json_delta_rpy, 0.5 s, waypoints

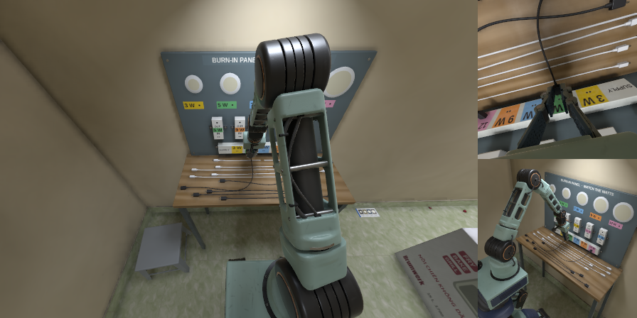R 606 55 83, 37 0 -93, 0 100 0, 16. Base. Camera 0 133 684, 69 -1 -72, -2 -100 0

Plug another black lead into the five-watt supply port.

{"arm": {"position": {"x": 18.0, "y": -0.4, "z": -2.0}, "grip": 0.06}, "base": {"forward": -0.1, "left": 0.3, "turn_left": 0.0}}
